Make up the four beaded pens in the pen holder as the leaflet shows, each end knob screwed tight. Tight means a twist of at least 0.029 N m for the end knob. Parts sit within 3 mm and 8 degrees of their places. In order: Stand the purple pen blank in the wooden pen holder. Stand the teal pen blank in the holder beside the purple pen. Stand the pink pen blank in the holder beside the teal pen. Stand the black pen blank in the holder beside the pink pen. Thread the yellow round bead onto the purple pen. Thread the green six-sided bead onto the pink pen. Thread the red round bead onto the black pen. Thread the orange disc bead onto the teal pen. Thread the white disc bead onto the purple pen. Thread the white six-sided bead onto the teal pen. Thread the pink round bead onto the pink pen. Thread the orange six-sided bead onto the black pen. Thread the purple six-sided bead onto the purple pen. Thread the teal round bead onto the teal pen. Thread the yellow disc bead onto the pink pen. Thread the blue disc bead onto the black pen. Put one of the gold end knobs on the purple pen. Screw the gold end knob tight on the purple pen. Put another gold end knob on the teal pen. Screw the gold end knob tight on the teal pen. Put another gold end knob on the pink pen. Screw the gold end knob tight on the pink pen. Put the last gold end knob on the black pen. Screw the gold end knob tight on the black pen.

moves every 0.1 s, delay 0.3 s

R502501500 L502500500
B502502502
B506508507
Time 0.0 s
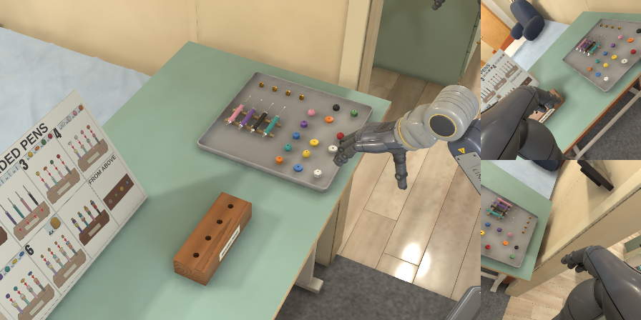C544 R623694566500600500424500565096t515488623i521606624m504606625r487607622l472604602e671694500 L562713462500600500576500435096t515512623i521394624m504394625r487393622l472396602e623716409

B511515515
B516523522
B521530529
B526537535
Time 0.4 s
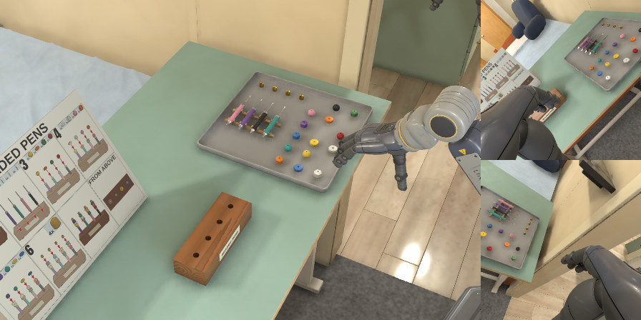C544 R620694564500600500423500564096t515488623i521606624m504606625r487607622l472604602e670694500 L560713460500600500577500436096t515512623i521394624m504394625r487393622l472396602e622716408

B530543540
B532547545
B534551549
B537554552
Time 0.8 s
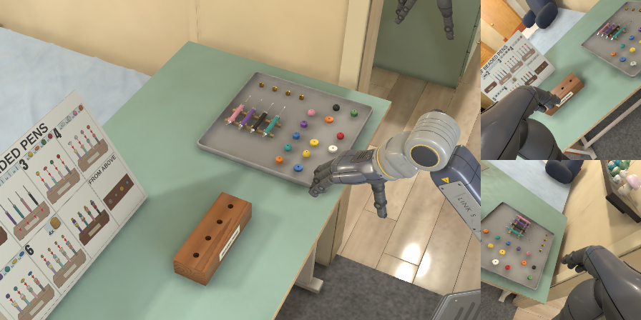C544 R600694553500600500419500558096t515488623i521606624m504606625r487607622l472604602e654694492 L549713444500600500581500442096t515512623i521394624m504394625r487393622l472396602e614716397

B538557553
R501500500 B538557554
B538557553
B537555552
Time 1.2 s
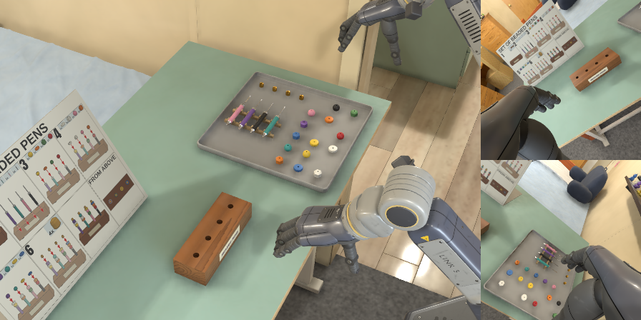C544 R562694524500600500410500544096t515488623i521606624m504606625r487607622l472604602e629694476 L530713408500600500590500456096t515512623i521394624m504394625r487393622l472396602e603716376

B535552550
B533548547
B530544542
B527538536
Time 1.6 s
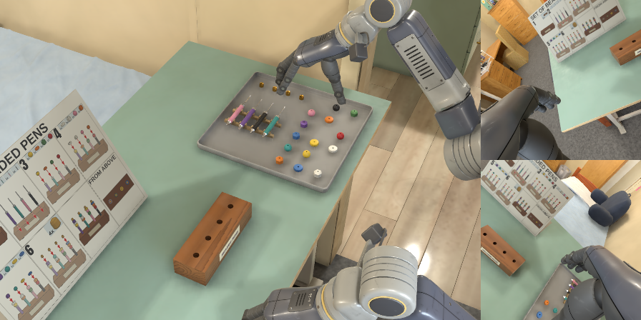C544 R530694490500600500404500529096t515488623i521606624m504606625r487607622l472604602e604694453 L517714371501600500596500471096t515512623i521394624m504394625r487393622l472396602e595717351

B523532530
B518525524
B512518517
B507510510
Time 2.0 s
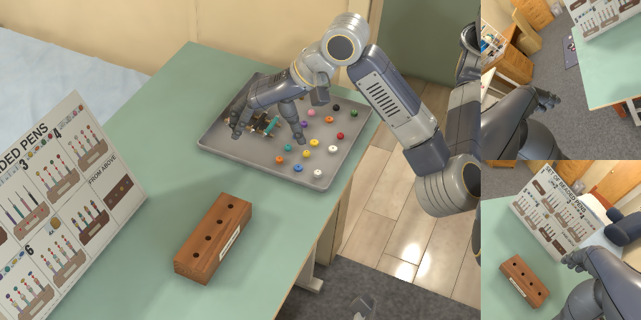C544 R512694464500600500402500518096t515488623i521606624m504606625r487607622l472604602e587694433 L512713344500600500598500482096t515512623i521394624m504394625r487393622l472396602e591716330

hold
hold
hold
hold
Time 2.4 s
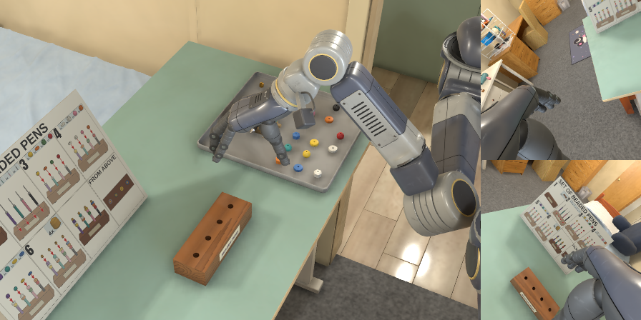C544 R504694450500600500401500512096t515488623i521606624m504606625r487607622l472604602e580694423 L510713330500600500599500488096t515512623i521394624m504394625r487393622l472396602e590716321

hold
hold
hold
hold
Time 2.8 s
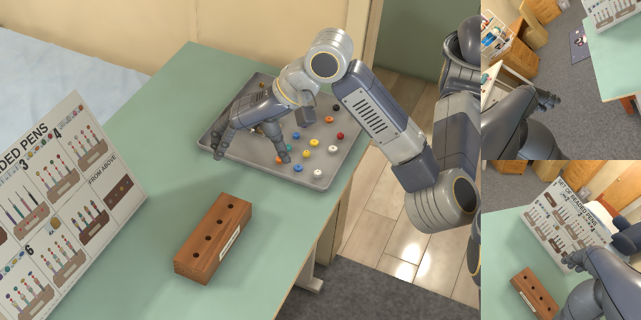C544 R504694451500600500401500512096t515488623i521606624m504606625r487607622l472604602e580694424 L511713331500600500599500488096t515512623i521394624m504394625r487393622l472396602e590716321

hold
R501500502
R498500502500500501500
R495499504500500502500
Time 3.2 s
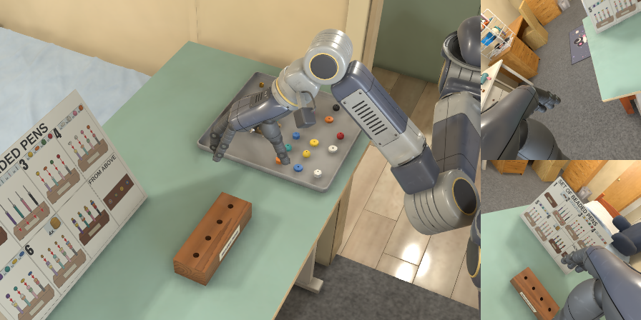C544 R504694451500600500401500512096t515488623i521606624m504606625r487607622l472604602e580694424 L510713331500600500599500488096t515512623i521394624m504394625r487393622l472396602e590716321

R492498506499501503500e489503505
R489496509499501504500e484506508
R486496512499501505500e483506509
R484495514499501506500e481506511
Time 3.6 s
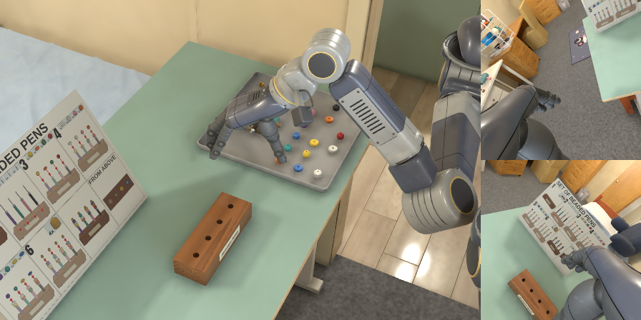C544 R502694452499600500401499512096t515488623i521606624m504606625r487607622l472604602e579694424 L510713331500600500599500488096t515512623i521394624m504394625r487393622l472396602e590716321

R482494516500502506500e479508513
R479493519500502507500e476508516
R477493521500501508500e474510520
R476493524500501508500e472512524
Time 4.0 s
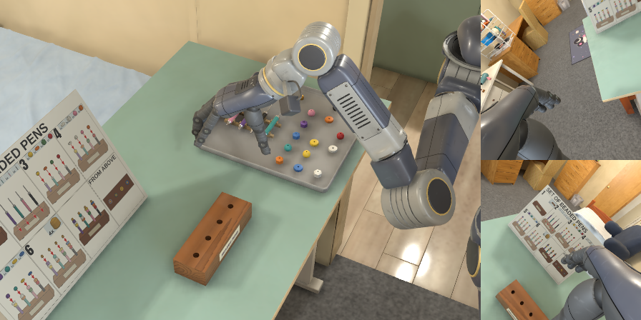C544 R495691457491600499401491514096t515488623i521606624m504606625r487607622l472604602e572697428 L510713331500600500599500488096t515512623i521394624m504394625r487393622l472396602e590716321

R476494527500501508500e472512527
R476495530500501508500e473513530
R476496532501500508500e474515534
R477499534501500507500e475515538
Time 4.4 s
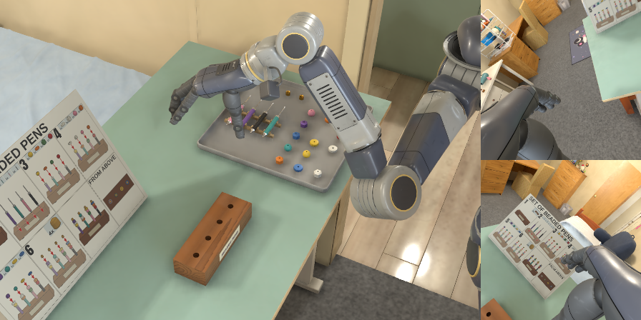C544 R483688466480598500403480516096t515488623i521606624m504606625r487607622l472604602e561702437 L510713331500600500599500488096t515512623i521394624m504394625r487393622l472396602e590716321

R478501536501500507500e477516542
R480504538501500506500e480516545
R482507540500499505500e483516548
R485511542e487516550
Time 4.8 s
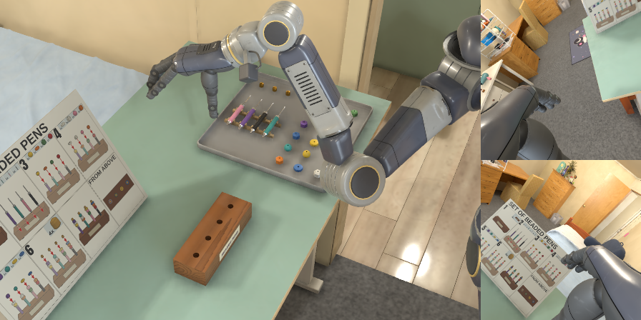C544 R473686478471596502406471516096t515488623i521606624m504606625r487607622l472604602e550708451 L510713331500600500599500488096t515512623i521394624m504394625r487393622l472396602e591716321

R488515543499499502500e492516552
R491518545498499502500e497517553
R495522546497499501500e502517553
R499525546496499500500e507516552
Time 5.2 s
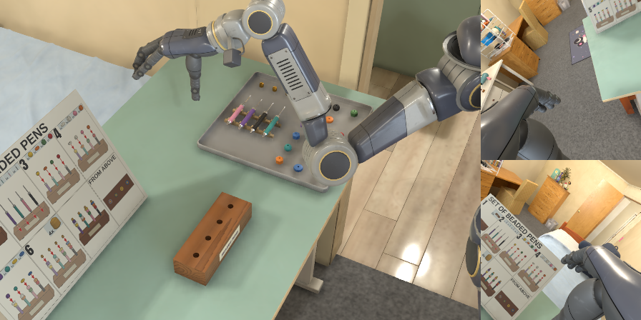C544 R465689495465594503408465515096t515488623i521606624m504606625r487607622l472604602e543716472 L510713331500600500599500488096t515512623i521394624m504394625r487393622l472396602e591717321

R503527546495499499500e512515551
R507529546494499498500e516514549
R511529546493500498500e519513547
R515528544492501498500e523512544
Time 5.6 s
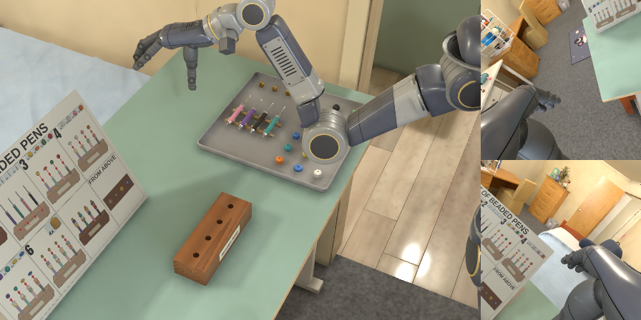C544 R462699517464593498408465515096t515488623i521606624m504606625r487607622l472604602e544724495 L510713331500600500599500488096t515512623i521394624m504394625r487393622l472396602e591717321

R518526542492501498500e525509541
R521524539492502498500e527507538
R523524537492502497500e528506535
R524523535492503497500e529504532
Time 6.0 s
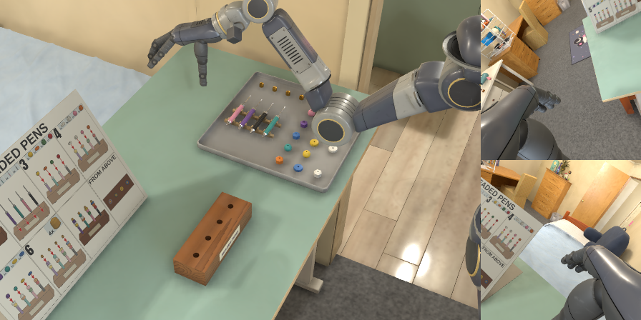C544 R467712536468594488406470519096t515488623i521606624m504606625r487607622l472604602e553730516 L510713331500600500599500488096t515512623i521394624m504394625r487393622l472396602e591717321

R525522533492503497500e530503529
R527522530492503496500e530503525
R528523527492504496500e530503522
R528522524491504497500e530503518
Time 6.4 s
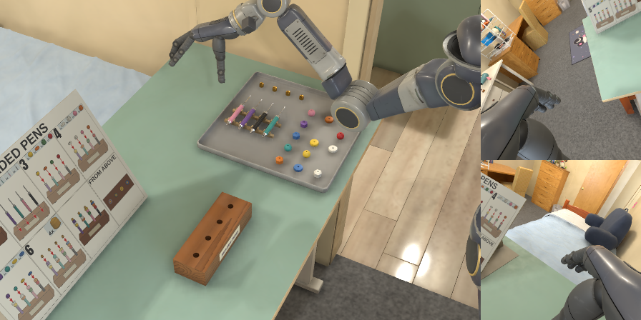C544 R477722551471593478406477526096t515488623i521606624m504606625r487607622l472604602e566733531 L510713331500600500599500488096t515512623i521394624m504394625r487393622l472396602e591717321

R527520522491504497500e529502515
R526519519491504497500e527501513
R525519516491504498500e526501510
R524517514492504498500e524501508
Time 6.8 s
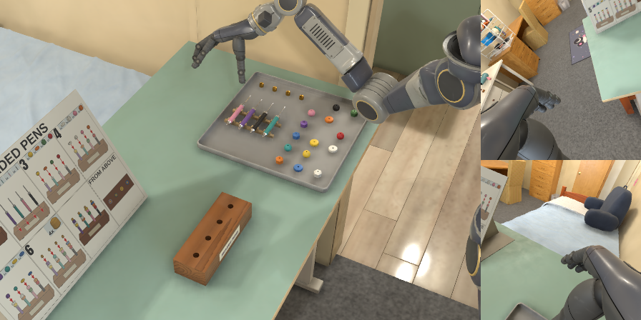C544 R489731562474591468407485533096t515488623i521606624m504606625r487607622l472604602e579735540 L510713331500600500599500488096t515512623i521394624m504394625r487393622l472396602e591717321

R523515512493504498500e521500506
R520513510493503499500e519500505
R518511508494503499500e516500504
R515510507495503499500e513500503
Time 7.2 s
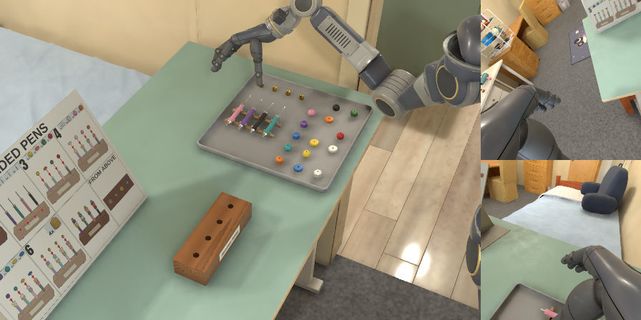C544 R499738568475587458409493541096t515488623i521606624m504606625r487607622l472604602e591736544 L510713331500600500599500488096t515512623i521394624m504394625r487393622l472396602e591716321

R512508505495502499500e510500502
R510506504496501500500e507499502
R507504502498501500500e505499501
hold
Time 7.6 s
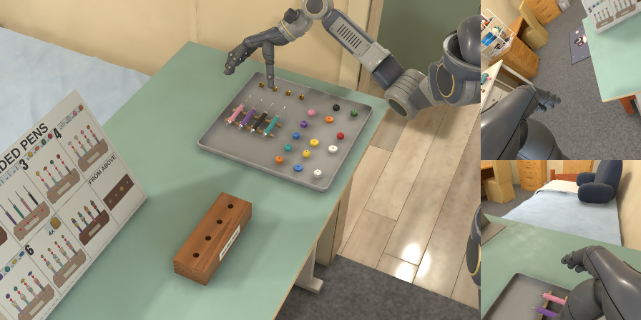C544 R506743572474583451411498545096t515488623i521606624m504606625r487607622l472604602e599737546 L510713331500600500599500488096t515512623i521394624m504394625r487393622l472396602e591717321

hold
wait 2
R502500500
hold
R502501500
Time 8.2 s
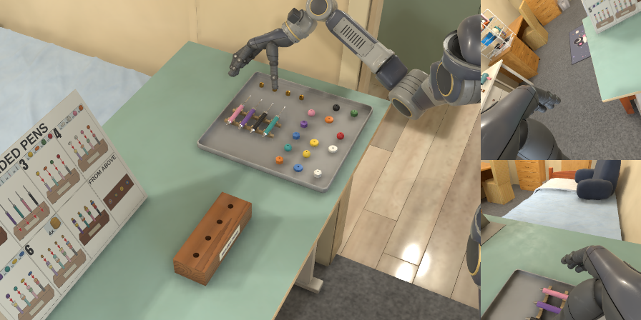C544 R508744572474582449411500546096t515488623i521606624m504606625r487607622l472604602e602737546 L510713331500600500599500488096t515512623i521394624m504394625r487393622l472396602e591716321

hold
hold
hold
Ri499500500m500496500
Ri497500500m500476497r500484501l500495502
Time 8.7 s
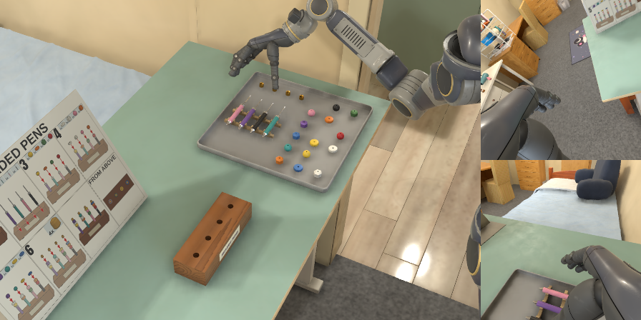C544 R508744572474582449411500546096t515488623i521606624m504606625r487607622l472604602e602737546 L510713331500600500599500488096t515512623i521394624m504394625r487393622l472396602e591716321

Ri496500500m501449480r500456492l502471507
Ri495500500m502444456r502437465l506442492
Rm502464456r503451448l507441464
Rm501487472r502477456l505465455
Rm501497491l501491468
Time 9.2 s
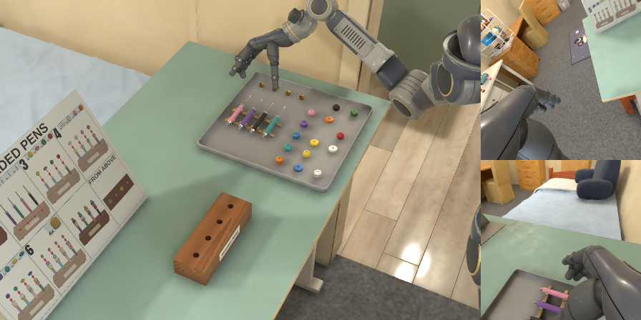C544 R508744572474582449411500546084t515488623i518605624m505568615r487576619l473587608e602737546 L510713331500600500599500488096t515512623i521394624m504394625r487393622l472396602e591716321

Rm500499495r500500495l500500488
Rr500500498l501500498
Rr500500498l501500498
Rl501500498
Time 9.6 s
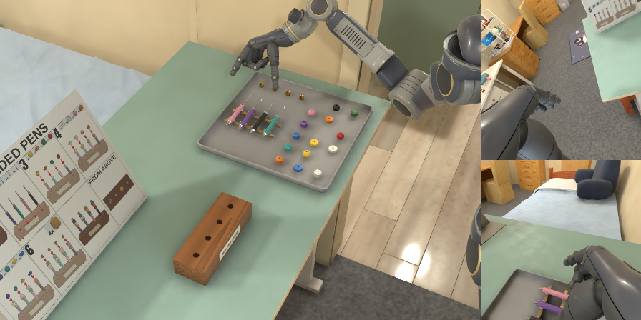C544 R508744572474582449411500546072t515488623i515605624m506544578r490540570l478539566e602737546 L510713331500600500599500488096t515512623i521394624m504394625r487393622l472396602e591716321

Rr500500498
R501502500t500504501i500491502l500501497 L501501501t500496501i500504501m500504500r500504500l500503502
R502509500t500512502i500483502 L499503507503497501500t500489501i500512501m500512500r500512500l500509505
R502519500t500511501i500484501 L496506514505494503500i500512501m500512500r500512500
R503530500t500513500i500488500 L493509523508491504500t500487500i500512500m500512500r500512500l501509504
R503537499t500510500i500489500 L491511530511488505500t500488500i500511500m500512500r500512500l501510503
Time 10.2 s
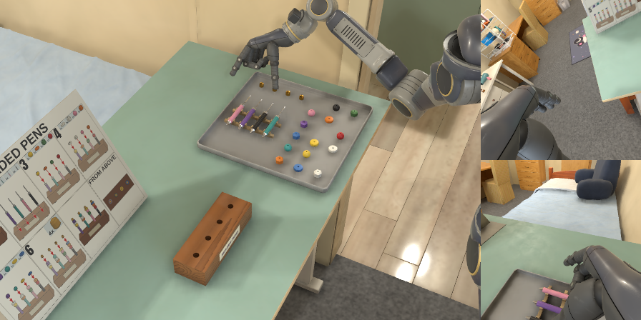C544 R508744572473582449411500546070t515488623i515604624m506544575r490540567l479539561e602737545 L510713331500600500599500488096t515511623i521395625m504394625r488394622l472396602e591716321

R503532499499500500500t500511500i500488500 L490512533512487506500t500487500i500511500m500512500r500512500l501509502
R502522500t500513500i500488500 L490512534512487506500t500486500i500511500m500512500r500512500l500512501
R501511500t500511500i500488500 L490512534512487506500t500488500i500511500m500512500r500512500l500513500e496521516
Rt500510500i500488500 L490512533512486506500t500490500i500512500m500512500r500512500l500512500e497521517
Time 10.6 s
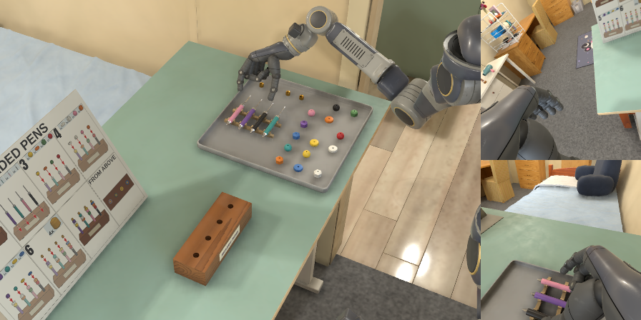C544 R509754572474582449411500546048t515502624i515587625m506544575r490540567l479539560e603742541 L508716339496599509600505499075t515498624i521409626m504408625r488408622l472406607e589724325

Rt500509500i500494500 L490513533513486506500t500491500i500512500m500512500r500512500l500511500e496522520
Rt500509500i500494500 L490513534513487506500t500491500i500506500m500505500r500505500l500505500e495523524
Rt500507500i500498500 L490513534512487506500t500498500i500505500m500505500r500504500l500504500e495523527
R501501500t500508498i501487497m500500499r500501498l500500499 L490513534512486506500t500497500i500502500r500502500l500502500e496522529
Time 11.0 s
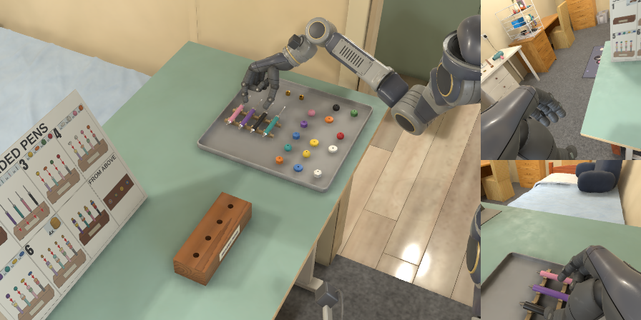C544 R509762572474582449411500546025t515517625i515570626m506544575r490540567l479539560e603743539 L502721356482595527596512523041t515481624i521425626m504425625r488425622l473424609e588734333

Rt500503500i500499500m500500499r500501500l500499500 L490513534512486505500t500498499i500504499
Rt500507498i500494498r500500499 L491513534512487505500t501490498i500506499m500503499
Rt501515496i502488496m500500497r500500498l501500498 L491514534512487506500t500499500i500499500m500500499
Rt500501500i500501500m500500501r500500501l501500500 L490514534512486506500m500499500
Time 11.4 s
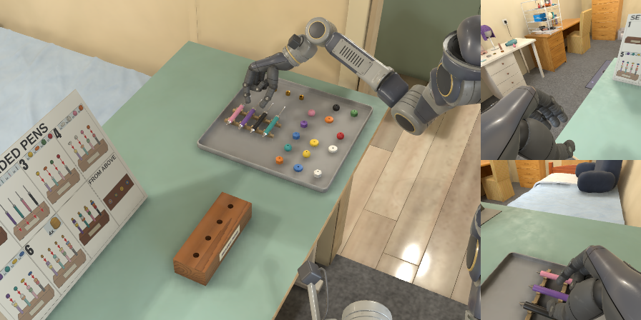C544 R509761572474582449411500546014t515525625i515565626m506544575r490540567l479539560e603743539 L497726370469587537590514542028t515475624i521433626m504432625r488431622l473430609e587745345

Ri499508502m500500501r500500501 L490513534512486506500i500497500
Rt499492503i498512503 L490514533512486506500i500499500
L491514533512486506500
L491513532511487505500e499504516
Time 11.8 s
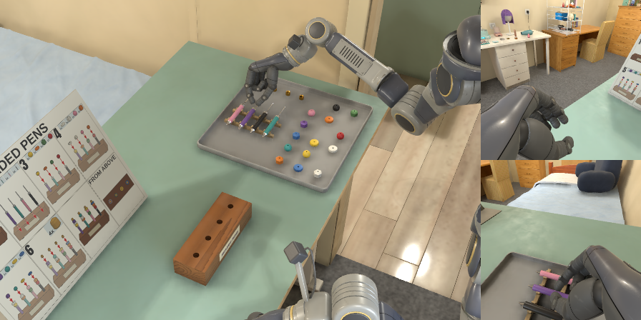C544 R509762572474582449411500546000t516538622i517553622m506544572r490540565l479539558e603743539 L491732388452575545576510564022t515471624i521435625m504434625r488433622l473431609e587754361

L493511525509490504500e496500506
L496508517507493504500e495500502
L499504507e496500500
L500502501
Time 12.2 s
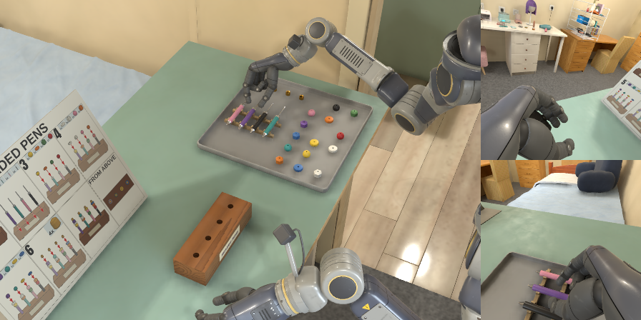C544 R509762572474582449411500546009t515530625i515564625m506544574r490540566l479539559e603743539 L487736401438564546563504578025t515473624i521434625m504433625r488433622l473431609e589758374

hold
L501501498
R501500499
hold
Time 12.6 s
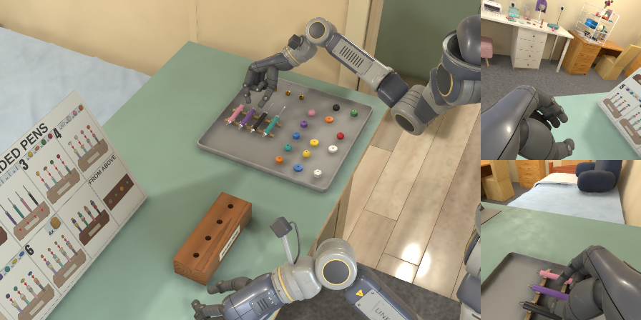C544 R509762572474582449411500546010t515529625i515564625m506544574r490540566l479539559e603743539 L484738408432557546556500583025t515473624i521434625m504433625r488433622l473431609e589758375

L502501498
R501500498 L502502497
hold
hold
hold
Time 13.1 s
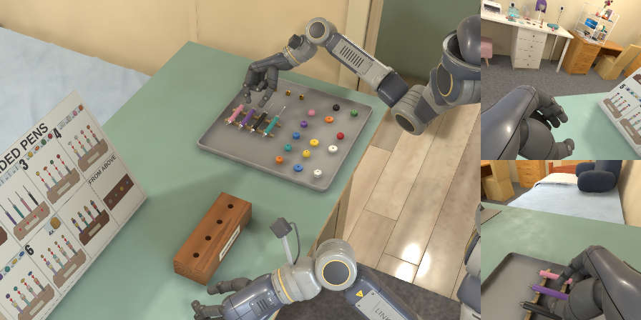C544 R509762572474582449411500546010t515529625i515564625m506544574r490540566l479539559e603743539 L484738407432557546556500583025t515473624i521434625m504433625r488433622l473431609e589758375

R496508499
R492515498501500500500
R491519498
R492520498e497500500
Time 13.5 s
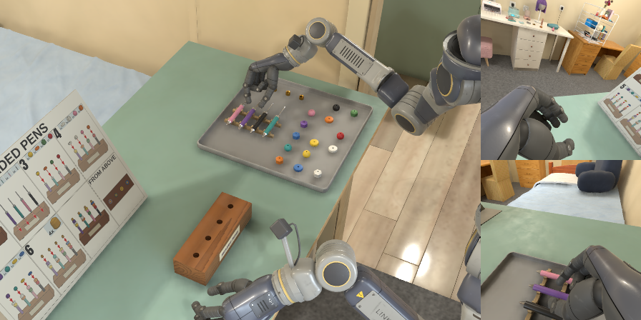C544 R509762572474582449411500546010t515529625i515564625m506544574r490540566l479539559e603743539 L484738407432557546556500583025t515473624i521434625m504433625r488433622l473431609e589758376

R496517499
R499513499
R500507499
R501502499
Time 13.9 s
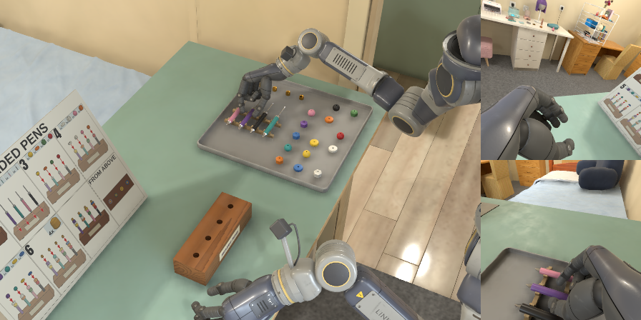C544 R505770571474582449411500546010t515529625i515564625m506544574r490540566l479539559e601744538 L484738407432557546556500583025t515473624i521434625m504433625r488433622l473431609e589758376

hold
Rt500506500i500497501
Ri500496500
Rt500506500i500495500
